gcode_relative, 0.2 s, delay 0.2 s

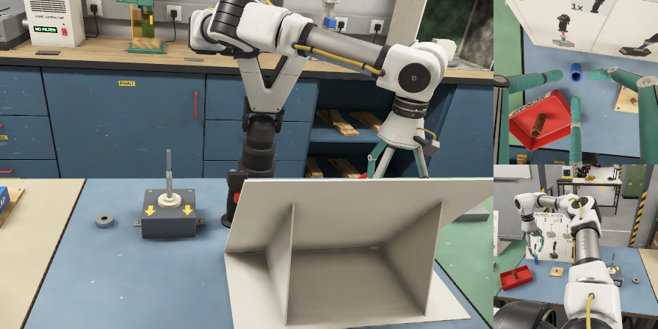R 589 174 93, 0 0 -100, -32 -95 0, 42, tips 0 -27 199, 23 13 199, -23 14 199. Base. Camera 1224 -206 526, -87 12 -48, 9 99 8

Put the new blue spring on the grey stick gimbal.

G91 G1 X-0.5 Y0.2 Z-17.3 A0.0 B0.0 C0.0 S41.7
